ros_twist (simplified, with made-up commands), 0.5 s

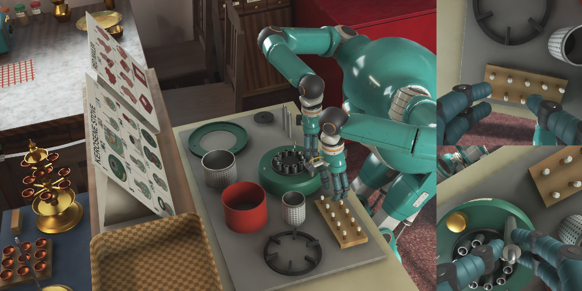R 367 148 170, 0 0 -100, 44 90 0, 6, tips 0 -12 145, 12 10 146, -12 13 146. L 400 370 200, -1 0 -100, 14 -99 0, 35, tips 0 27 145, 12 -26 146, -12 -26 147. Base. Camera 892 1426 1245, -14 -79 -60, -96 26 -11

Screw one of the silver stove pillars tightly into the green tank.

right_twist: {linear: {x: -0.001, y: 0.001, z: 0.000}, angular: {x: -0.01, y: 0.01, z: -0.79}}
right_gripper: {position: 0.000}
right_thumb: {thumb_x: 0.000, thumb_y: 0.000, thumb_z: 0.000}
right_index: {index_x: 0.000, index_y: 0.000, index_z: 0.000}
right_middle: {middle_x: 0.000, middle_y: 0.000, middle_z: 0.000}
left_twist: {linear: {x: 0.000, y: 0.000, z: 0.000}, angular: {x: 0.00, y: 0.00, z: 0.00}}
left_gripper: {position: 0.035}
left_thumb: {thumb_x: 0.000, thumb_y: 0.000, thumb_z: 0.000}
left_index: {index_x: 0.000, index_y: 0.000, index_z: 0.000}
left_middle: {middle_x: 0.000, middle_y: 0.000, middle_z: 0.000}
cmd_vel: {linear: {x: 0.000, y: 0.000}, angular: {z: 0.000}}
